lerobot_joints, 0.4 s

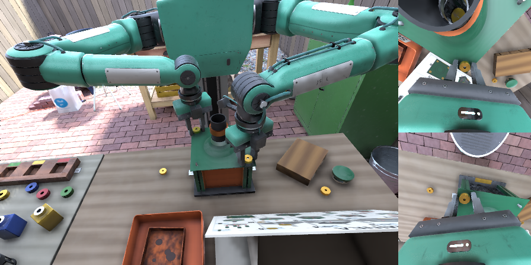R joints 96 29 -103 127 -92 79 77, 404 -67 963, 0 0 -100, -35 94 0, 33. L joints 90 29 -95 104 89 -85 -78, 547 77 964, 0 0 -100, -45 89 0, 32. Torso joints 650. Base. Camera 912 -6 1392, -75 -8 -65, 0 99 -12
{"right_j1.pos": 96.0, "right_j2.pos": 29.5, "right_j3.pos": -102.6, "right_j4.pos": 127.3, "right_j5.pos": -91.9, "right_j6.pos": 79.3, "right_j7.pos": 77.1, "right_grip.pos": 30, "left_j1.pos": 90.0, "left_j2.pos": 29.2, "left_j3.pos": -95.4, "left_j4.pos": 104.1, "left_j5.pos": 88.7, "left_j6.pos": -84.8, "left_j7.pos": -78.3, "left_grip.pos": 29, "t1.pos": 649.9, "forward.pos": 0.0, "left.pos": 0.0, "turn_left.pos": 0.0}

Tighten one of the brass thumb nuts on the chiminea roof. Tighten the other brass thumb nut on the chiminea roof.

{"right_j1.pos": 96.0, "right_j2.pos": 29.4, "right_j3.pos": -103.5, "right_j4.pos": 127.3, "right_j5.pos": -92.4, "right_j6.pos": 78.5, "right_j7.pos": 26.7, "right_grip.pos": 30, "left_j1.pos": 89.0, "left_j2.pos": 29.3, "left_j3.pos": -94.8, "left_j4.pos": 103.8, "left_j5.pos": 88.1, "left_j6.pos": -85.2, "left_j7.pos": -28.8, "left_grip.pos": 29, "t1.pos": 654.4, "forward.pos": 0.1, "left.pos": -0.1, "turn_left.pos": 0.0}
